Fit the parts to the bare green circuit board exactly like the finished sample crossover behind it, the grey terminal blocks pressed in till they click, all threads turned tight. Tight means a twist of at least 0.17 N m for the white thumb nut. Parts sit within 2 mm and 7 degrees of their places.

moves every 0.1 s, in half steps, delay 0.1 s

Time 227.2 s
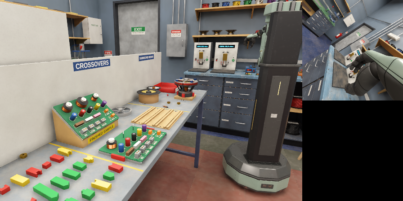C516 R776504824505586550437464569050t519522649i531591650m508591650r487548579e788544747

B564504566
B565504568
R496500500 B565505569
B566505569
B566505568
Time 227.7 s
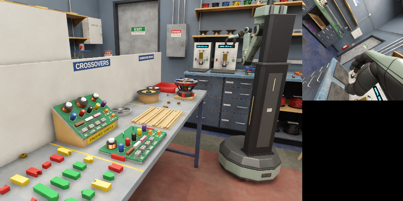C516 R738504856493587550422464552050t519522649i531591650m508591650r487548579e766544788

B567505568
B567505569
B567505569
R498500498 B566505568
B565505567
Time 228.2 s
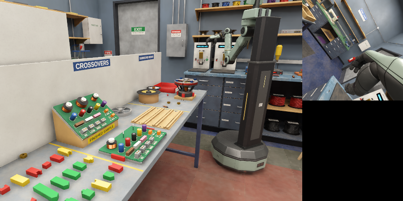C516 R682504882479587545410464526050t519522649i531591650m508591650r487548579e732544822

B564505566
B563505565
B561504563
B560504561
B559504560
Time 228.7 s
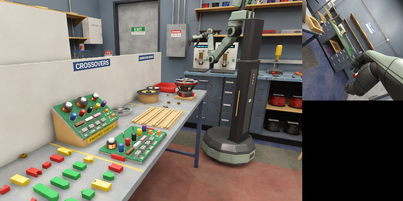C516 R628504889468587538407464502050t519522649i531591650m508591650r487548579e692544845

B557504557
B555504554
B552503551
B549503548
B547503546
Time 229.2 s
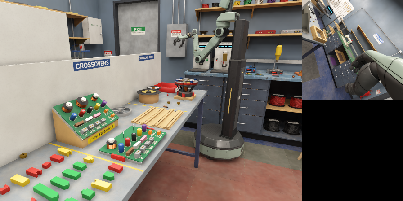C516 R585504885461587531408464483050t519522649i531591650m508591650r487548579e652544855

B545502542
R500500500 B542502538
B538502537
B535501533
R504498498 B532501528
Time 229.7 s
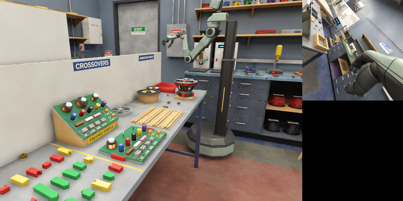C516 R546504873455587522414464465050t519522649i531591650m508591650r487548579e621544857

B529501526
B525501523
B522500518
R502498500 B519500515
R504498502 B515500513
